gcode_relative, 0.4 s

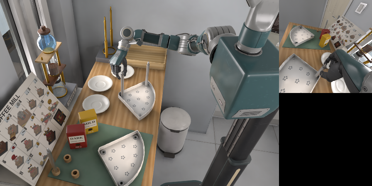R 406 -440 170, -16 20 -97, 76 65 1, 12, tips 16 27 125, 15 66 125, 7 43 74, -10 40 66, -21 39 59. Base. Camera 463 564 993, -12 -72 -69, -99 11 5

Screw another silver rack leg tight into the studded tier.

G91 G1 X-0.4 Y0.0 Z0.2 A0.0 B0.0 C0.0 S12.2
